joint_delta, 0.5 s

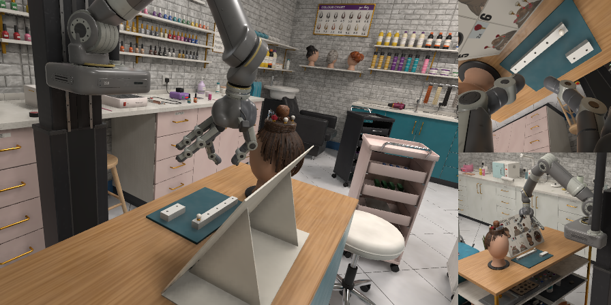R joints -20 47 -29 97 19 66 91, 595 27 209, -14 16 -98, -73 -69 0, 26, tips 0 -26 176, 30 125 157, 0 24 178, -30 124 157. Torso joints 870. Base. Camera 963 -597 454, -48 82 -30, 84 53 11

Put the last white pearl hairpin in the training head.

R559580502561702371572499t500501500i500500500m500499500r500499500
